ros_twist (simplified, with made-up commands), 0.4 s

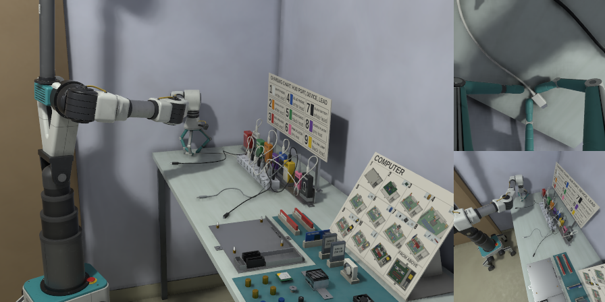R 692 89 -20, 0 0 -100, -96 29 0, 23, tips 0 -18 167, 15 9 168, -16 9 167. Base. Camera -624 -1906 796, 58 76 -31, 80 -60 1

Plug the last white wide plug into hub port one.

twist: {linear: {x: -0.001, y: 0.000, z: -0.004}, angular: {x: 0.00, y: 0.00, z: 0.00}}
gripper: {position: 0.018}
thumb: {thumb_x: 0.000, thumb_y: 0.010, thumb_z: 0.000}
index: {index_x: -0.010, index_y: -0.008, index_z: 0.000}
middle: {middle_x: 0.009, middle_y: -0.005, middle_z: 0.000}
cmd_vel: {linear: {x: 0.000, y: 0.000}, angular: {z: 0.000}}
